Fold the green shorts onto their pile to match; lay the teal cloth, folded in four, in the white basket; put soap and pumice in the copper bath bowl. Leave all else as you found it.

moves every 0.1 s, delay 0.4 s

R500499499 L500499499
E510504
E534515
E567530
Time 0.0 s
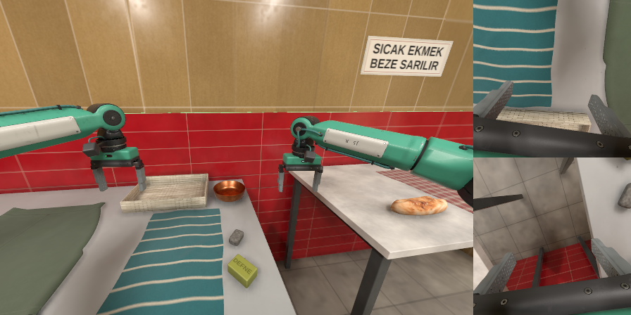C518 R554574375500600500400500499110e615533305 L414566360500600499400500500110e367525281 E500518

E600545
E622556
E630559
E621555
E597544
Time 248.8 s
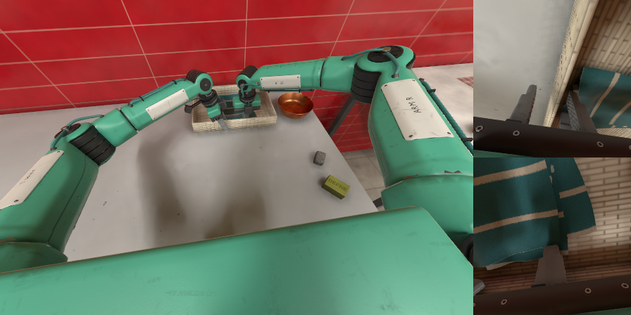C555 R512635396499600508599500517000e584549339 L490628382535594504487500599045e405582314 E491554

L505501503
L504501503
L503500502
L504500502
L503502502
L501504500
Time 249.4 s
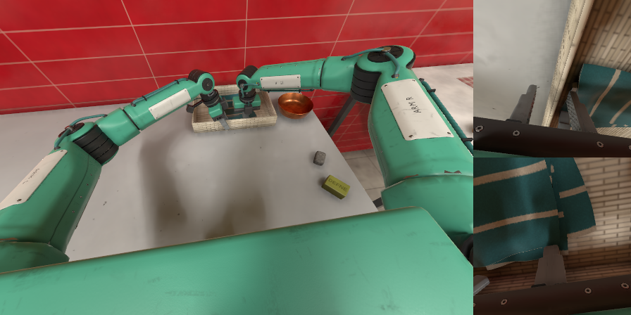C555 R512635396499600508599500517000e584549339 L491628383535594504487500599045e406582314 E491554

L500505499
L500505499
L500504499
L500503499
hold
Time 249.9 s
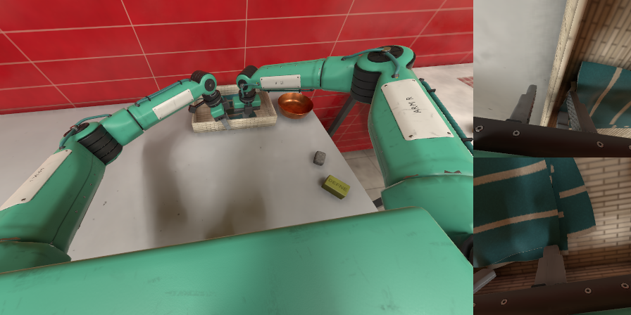C555 R512635396499600508599500517000e584549339 L493630384535594504487500599045e408582315 E491554

L499501498
hold
L500501499
hold
L500501499
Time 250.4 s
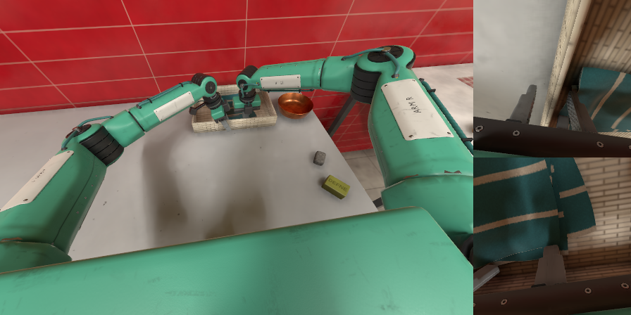C555 R512635396499600508599500517000e584549339 L493632384535594504487500599045e409583315 E491554

hold
L499500499
L500500499
L500501499
L500501499
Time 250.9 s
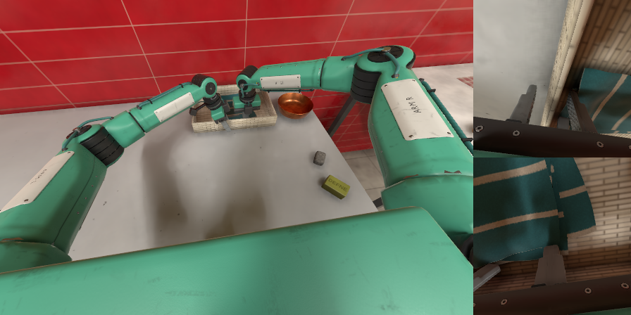C555 R512635396499600508599500517000e584549339 L493633384535594504487500599045e409584315 E491554

hold
L500501499
hold
L500501499
L500500499
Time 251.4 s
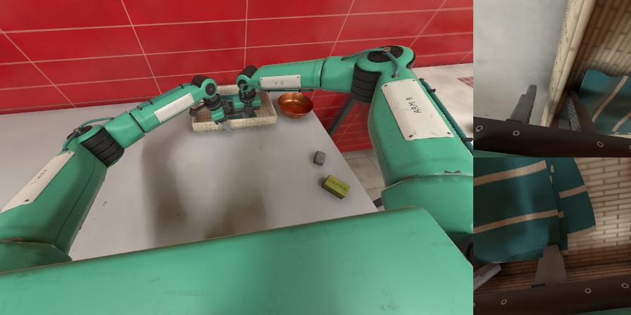C555 R512635396499600508599500517000e584549339 L493634384535594504487500599045e409584314 E491554

L500500499
L499500499
L499501499
hold
L500501499
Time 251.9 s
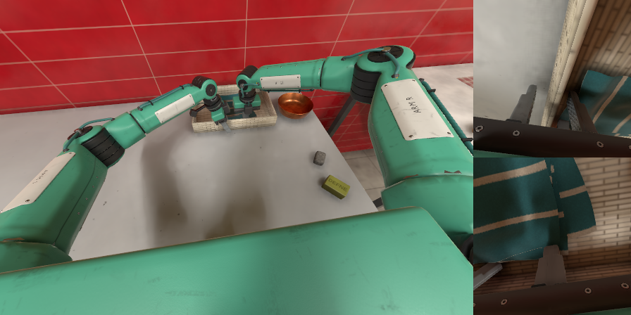C555 R512635396499600508599500517000e584549339 L493634384535594504487500599045e409584314 E491554

hold
R500499499 L500499499
hold
hold
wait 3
L500500499
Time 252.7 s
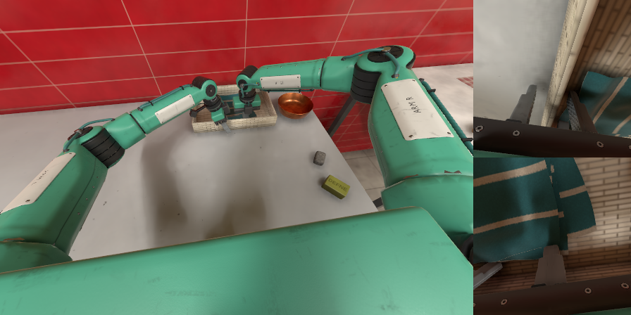C555 R512635396499600508599500517000e584549339 L493635384535594505487500599045e409585314 E491554

hold
R502499500
R504499500
R504499500
R504499500
R505499501
R505499501
R505500500
R504500500
hold
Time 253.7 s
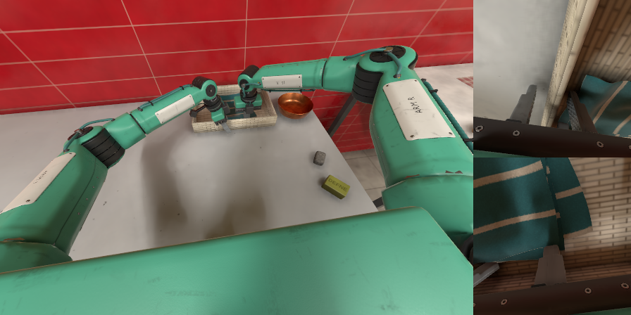C555 R513635396499600508599500517000e585549339 L493635384535594505487500599045e409585314 E491554

hold
R500499499
hold
hold
hold
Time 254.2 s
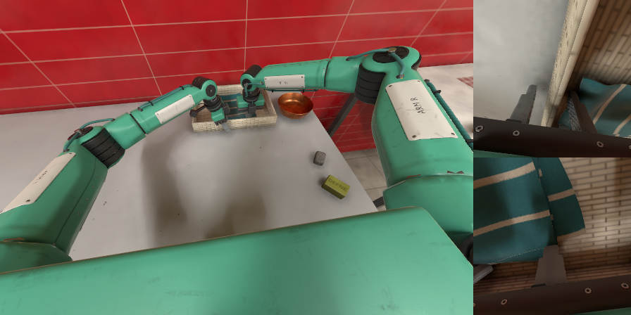C555 R515635397499600508599500517000e587549338 L493635384535594505487500599045e409585314 E491554

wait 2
R502500500
R504500500
R505500501
R504500501
R504500501
R504499500
R505499500
R505499501
R505500501
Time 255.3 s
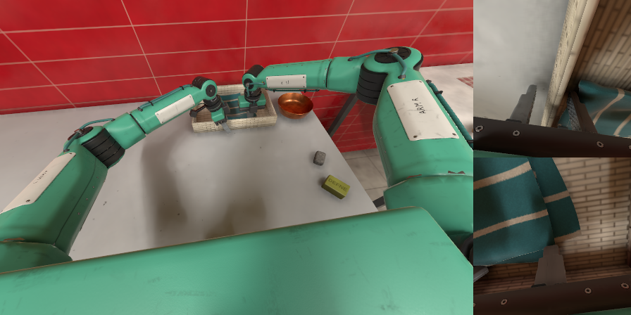C555 R517635398499600508599500517000e588550338 L493635384535594505487500599045e409585314 E491554

R504500500
hold
hold
R500499499
hold
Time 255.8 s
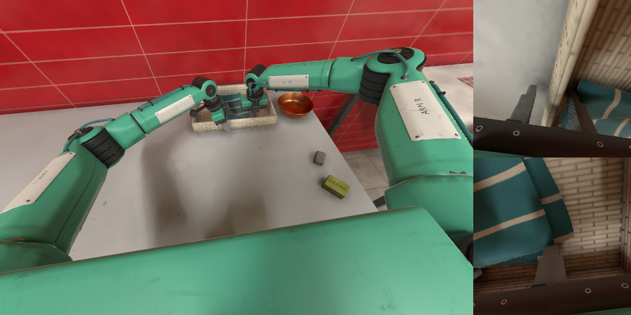C555 R520635399499600508599500517000e589550338 L493635384535594505487500599045e409585314 E491554

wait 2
R500498500
R499496500
R499494499
R498494498
R497496497
R495498496
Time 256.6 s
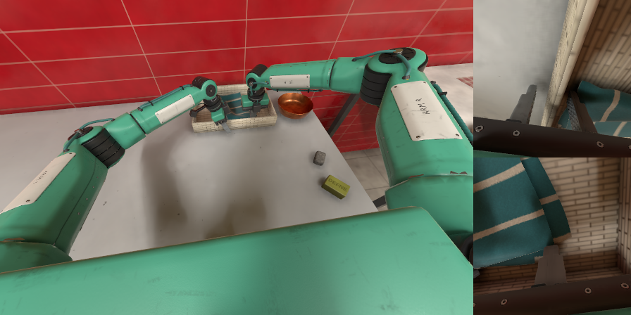C555 R520635399499600508599500517000e590550338 L493635384535594505487500599045e409585314 E491554

R494498496
R494498496
R494499497
R495499497
R495499496
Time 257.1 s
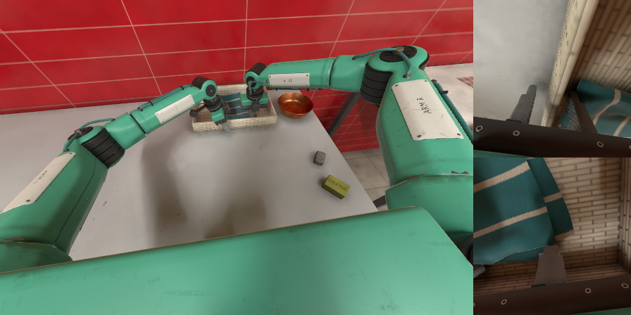C555 R519633398499600508599500517000e589549338 L493635384535594505487500599045e409585314 E491554

R495498496
R494499497
R494499497
R494500496
R494499497
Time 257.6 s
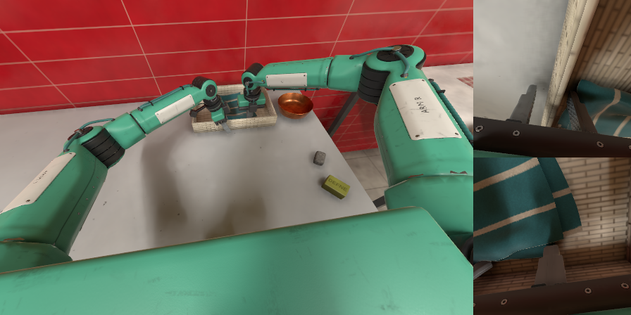C555 R516633396499600508599500517000e588549338 L493635384535594505487500599045e409585314 E491554

R494499497
R495500497
R495500497
R495500497
R496500497
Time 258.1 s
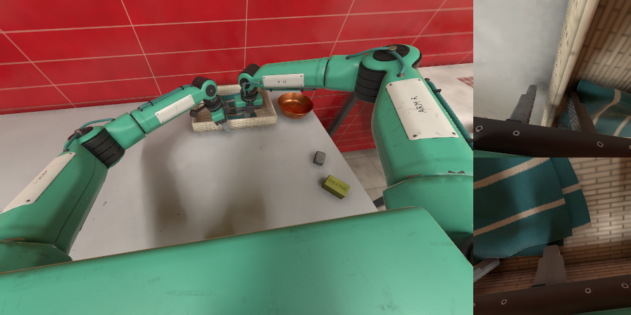C555 R513633395499600508599500517000e586549338 L493635384535594505487500599045e409585314 E491554

R498501498
hold
R500501499
hold
R500500499
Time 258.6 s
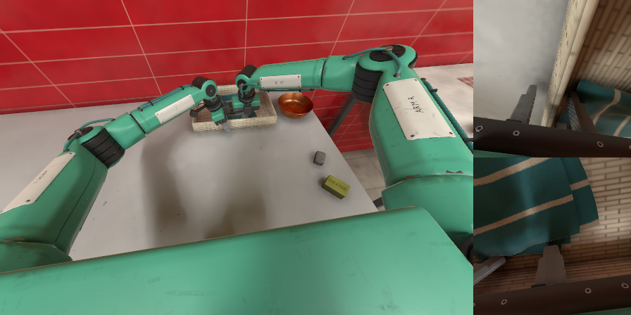C555 R511634394499600508599500517000e585549339 L493635384535594505487500599045e409585314 E491554

hold
R500500499
hold
R500500499
hold
R500500499
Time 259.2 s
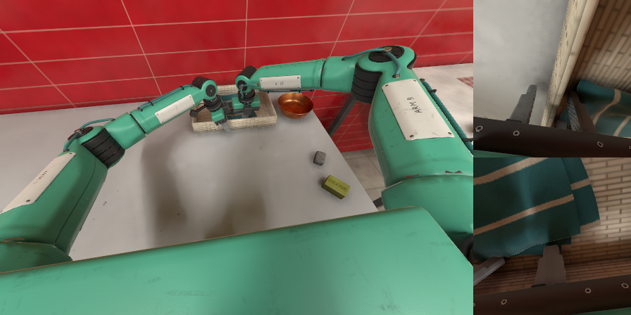C555 R511634394499600508599500517000e584549339 L493635384535594505487500599045e409585314 E491554

hold
R499500499
R499500500
R500501499
hold
R500499499 L500499499
hold
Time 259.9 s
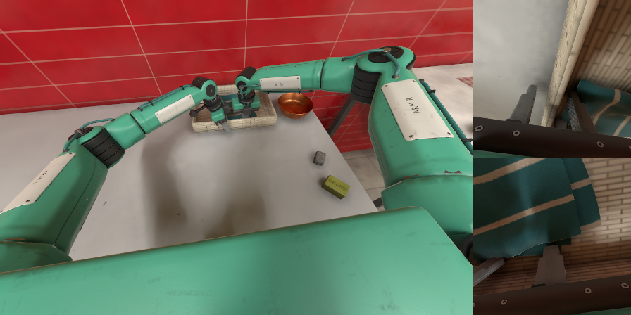C555 R511635394499600508599500517000e584550339 L493635384535594505487500599045e409585314 E491554

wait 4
L500500499
hold
R502500499
R504500500
R505500501
R505500501
R505500500
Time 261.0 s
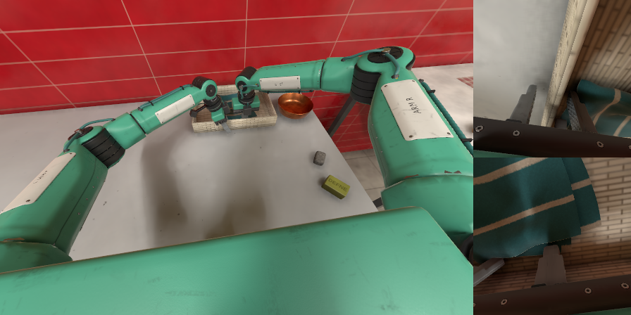C555 R511635394499600508599500517000e584550339 L493635384535594505487500599045e409585314 E491554

R505500500
R505500501
R505500501
R505500500
R504500500
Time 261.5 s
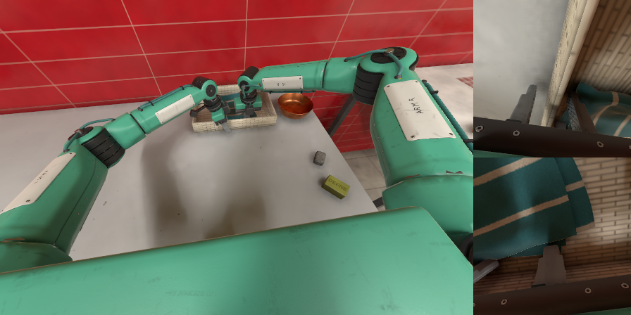C555 R513635395499600508599500517000e586550339 L493635384535594505487500599045e409585314 E491554

R503500500
L499500499
hold
hold
R500498499 L500499499
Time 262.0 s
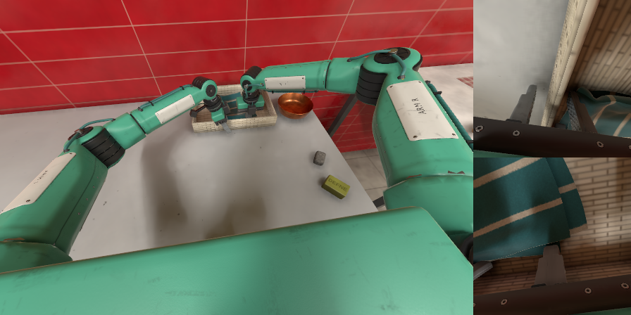C555 R515635396499600508599500517000e587550338 L493635384535594505487500599045e409585314 E491554

R500490499 L500491497
R500480500 L499481495
R500472499500500500500 L498473494
R501469498 L496471495
R502468498 L493469496
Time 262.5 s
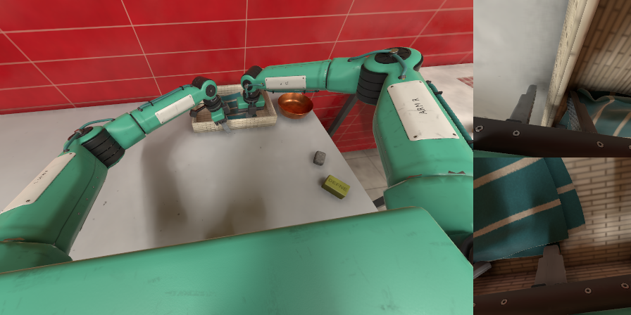C555 R516635396499600508599500517000e588550338 L493635384535594504487500599045e409585314 E491554

R504468498 L490468496
R505472496499499500500 L487467496501500501500
R506477495499497500500 L485466497502499502500e489481500
R508479493500496499500 L481466497503499502500e485480498
R510479491500496499500 L478466496503499501500
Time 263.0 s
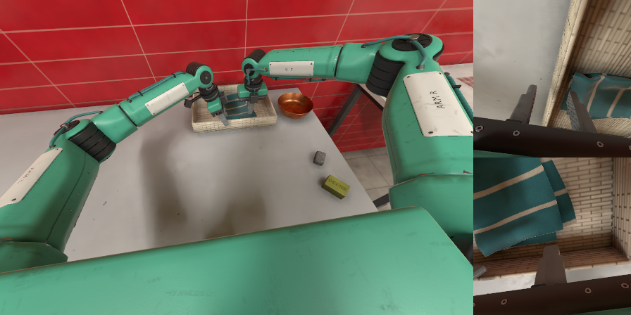C555 R516620396499600508599500517000e590543337 L490620382535594505487500599045e406580315 E491554

R511481489499496500500 L474466495503499501500
R511482488499495500500 L472467495503499502500
R512485486499495499500 L471469495503499502500
R514487485499496499500e513492493 L470472495503499502500
R513490484499496500500e513493493 L470475495502500502500
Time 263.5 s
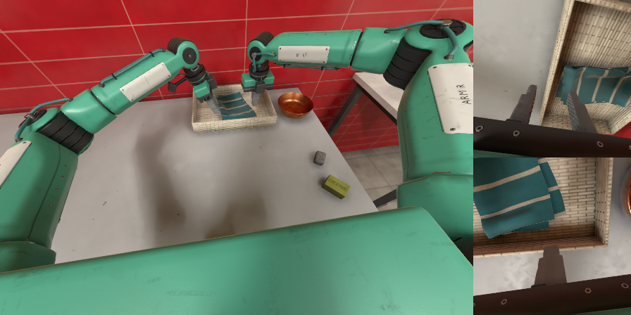C555 R521608392499600508597499523000e595537334 L481603381533594510486495599045e397570313 E491554

R513492485499497500500 L470478495502500502500
R512494485499497500500 L471481496502499501500
R512495485500497499500 L472483496502499501500
R512496486500497499500 L473485495502499501500
R510498487 L476487495502500501500
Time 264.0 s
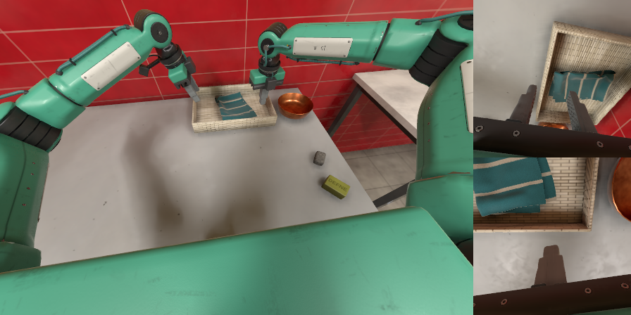C555 R528602385499600506595499531000e604533330 L465588379529595515485489598045e386563309 E491554

R506499492499499500500 L485492497501500501500
hold
hold
hold
R500499498
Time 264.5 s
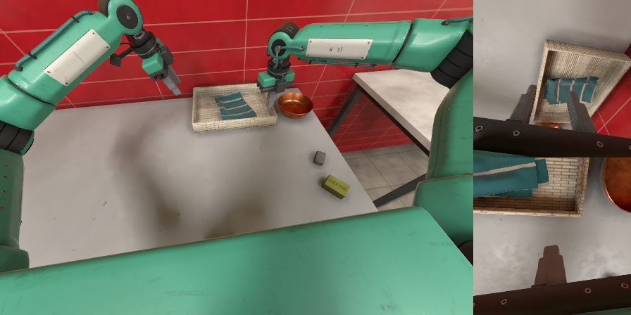C555 R534600379499600505594499535000e612532326 L451580377527594519484485598045e377560303 E491554

hold
hold
hold
hold
R511499488500498500540 L500499498
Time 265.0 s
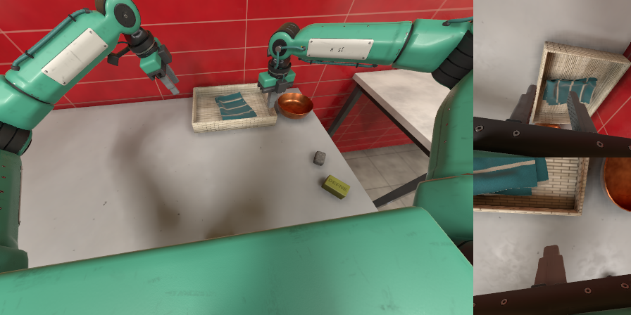C555 R534600378499600505594499535000e612532325 L451580377527595519483485598045e377559302 E491554

R521499478500495500540
R528499472500494500540
R528500470499494500540
R529501468499494500523
R531501466499493499500e530504474
R533502463499492499500e531505470 Le502497500
R534502461499492499500e531509468
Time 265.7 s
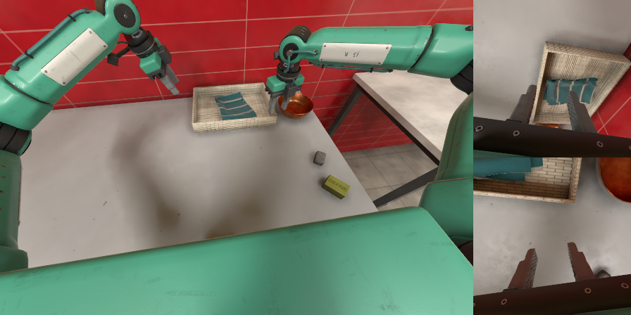C555 R541600371499600505592499540053e621533320 L451580377527595519483485598045e377559302 E491554

R534503459498492500500e532512464
R534504458498491500500 L500499499
R534506458498491499500
R532507459499491499500
R529507460499491499500
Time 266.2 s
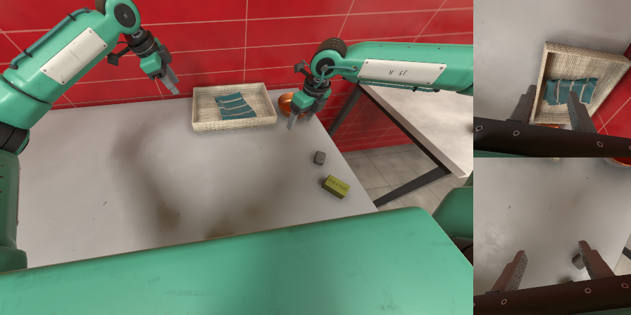C555 R558601353499600504585499552076e639536304 L451580377527595519483485598045e376558302 E491554

R526507462498491499500
R523511465498493499500
R520516468499494500500
R518520472500495500500
R515522475500496499500
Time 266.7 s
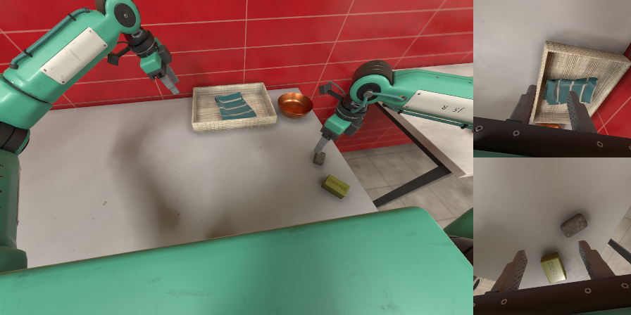C555 R575605332499600502575499566076e654546280 L451580377527595519483485598045e376559302 E491554

R513523476500496499500
R511521479500496500500
R506513487
hold
hold
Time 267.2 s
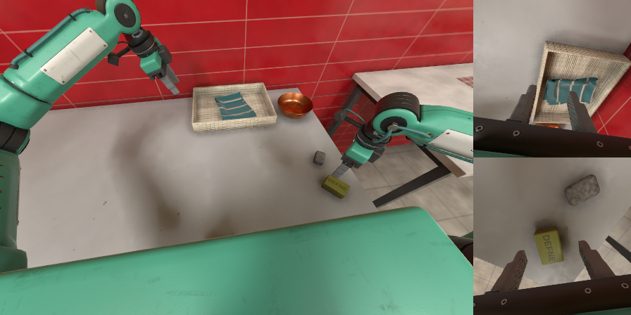C555 R586614316500600500568500574076e661556259 L451580377527595519483485598045e376559303 E491554

hold
R500505499
R500512498
R500517499
R499518499
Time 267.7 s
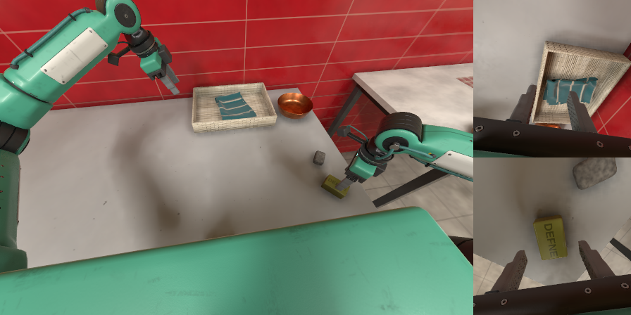C555 R589620310500600500565500576076e662559251 L451580377527595519483485598045e376559303 E491554

R499519499
R499519499500500499500
R499517499
R499514499
R500508499
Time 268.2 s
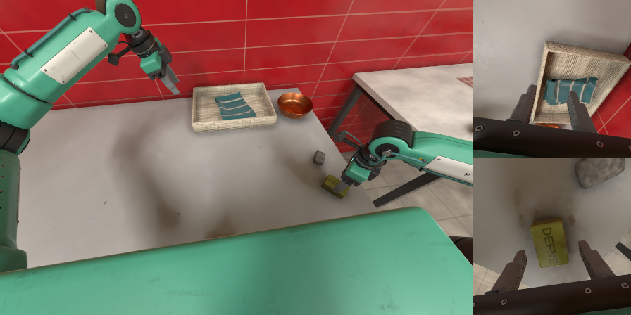C555 R589627310500600500565500576076e662558252 L451580377527595519483485598045e376559303 E491554

hold
hold
hold
R499498499500500500494
hold
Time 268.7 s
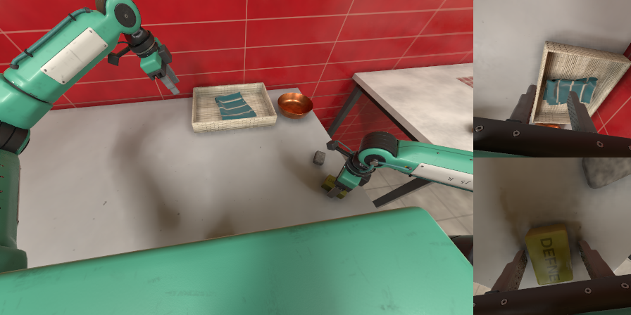C555 R589636310500600500565500576076e661558256 L451580377527595519483485598045e376559302 E491554

R499499499500500500494
hold
R499499499500500500494
hold
R500499499500500500494
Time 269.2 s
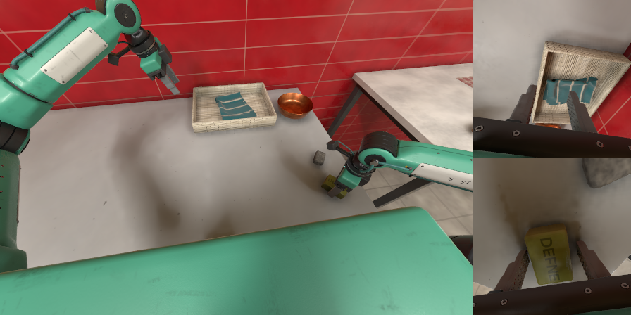C555 R589636310500600500565500576070e661558255 L451580377527595519483485598045e376559302 E491554

hold
R500499499500500500494
hold
hold
hold
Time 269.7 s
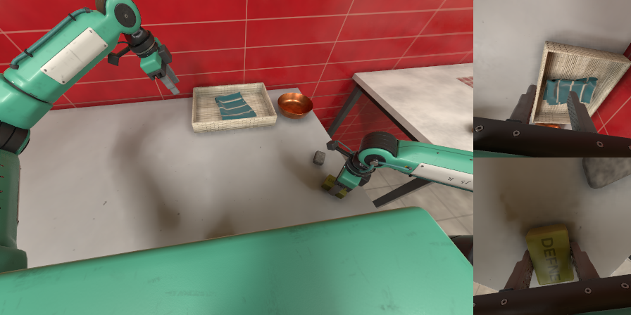C555 R589636310500600500565500576052e661558256 L451580377527595519483485598045e376559302 E491554

R499499499500500500494
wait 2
R499487501
R498476504
R498471506
R498472507
R498476509501501500500
R497480511
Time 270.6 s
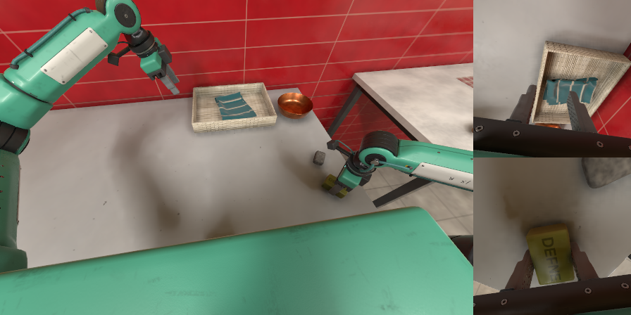C555 R589634310500600500565500576050e661558255 L451580377527595519483485598045e376559302 E491554

R496484515
R496485519
R496486525
R496486529
R495487535e491485533 Le501500502
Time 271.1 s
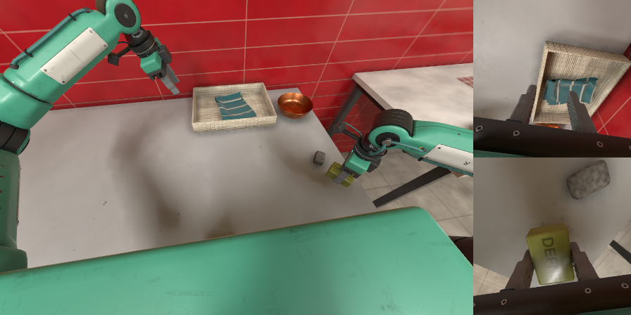C555 R588621315500600500566500575050e661557257 L451580377527595519483485598045e376559302 E491554

R495487540e487483537
R494488545e485483539
R493490547e483486539
R493491549e481484538
R494492549e479488538
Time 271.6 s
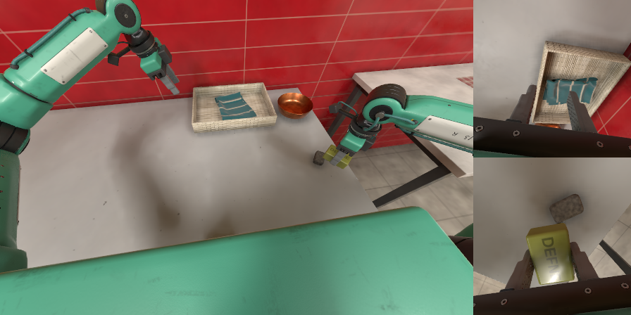C555 R586614330500600500566500575050e658552270 L451580377527595519483485598045e376559302 E491554

R494493549e478488536
R493496547e476491536
R494498544e476494533
R494499542
R495499541
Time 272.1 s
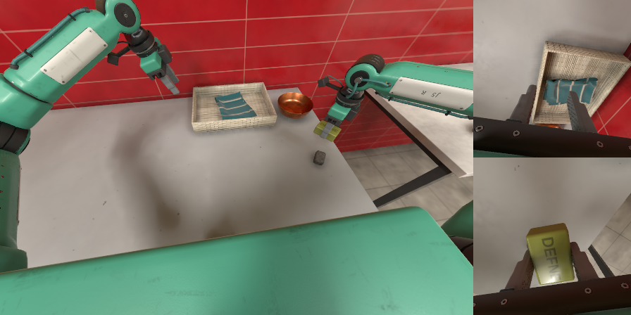C555 R584609356500600500566500575050e650544289 L451580377527595519483485598045e377559302 E491554

R495500539
R495501538
R495502536
R495502534
R495502532
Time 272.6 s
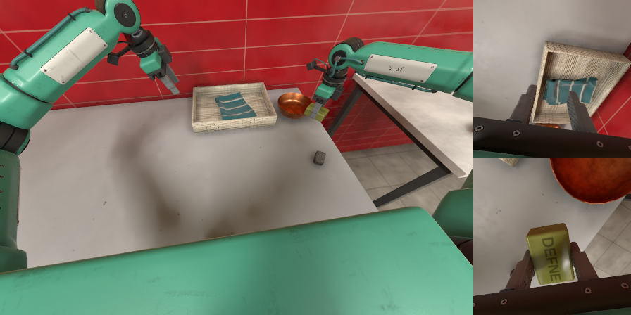C555 R581609380500600500566500575050e638541306 L451580377527595519483485598045e376559302 E491554

R496502530
R496503527e472502522
R496504526
R497504525
R497505524
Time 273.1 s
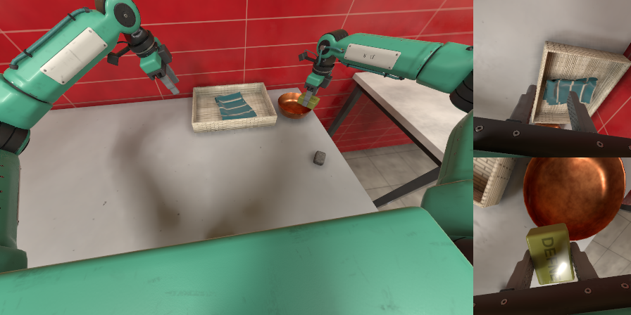C555 R578610400499600500566500575050e625542319 L451580377527595519483485598045e376559302 E491554

R497504522
R498502513
hold
hold
hold
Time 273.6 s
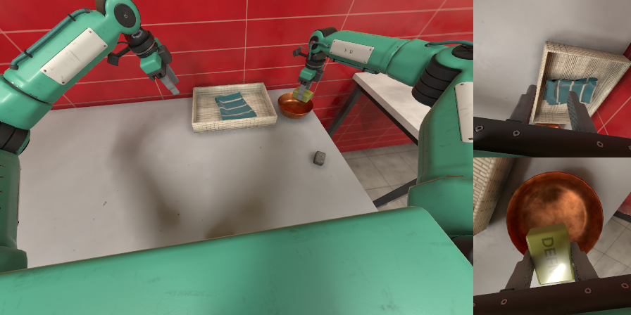C555 R576613414499600500566500575050e612544328 L451580377527595519483485598045e376559302 E491554

R500499498500500499500
hold
R500501502
R501507507
R501514510500499500500
